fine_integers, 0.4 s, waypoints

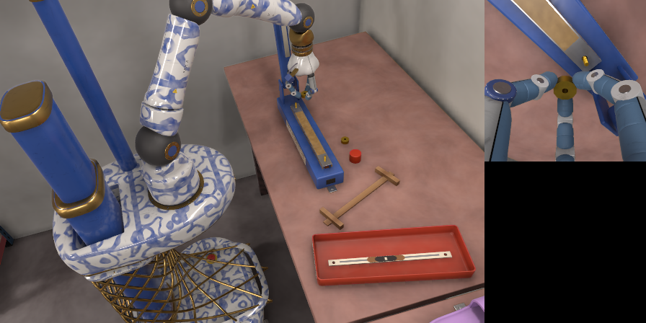R 524 163 899, 1 1 -100, -19 98 0, 19, tips 0 -18 146, 15 9 146, -15 9 146. Camera 130 -788 1662, 11 70 -71, 94 -30 -15
52433,16333,89894,-2923,31186,89,1912,0,-1777,14609,1517,856,14607,-1519,868,14608

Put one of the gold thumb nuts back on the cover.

49751,17499,89037,-3880,31183,19,462,0,-942,14274,510,283,14115,-527,295,14095
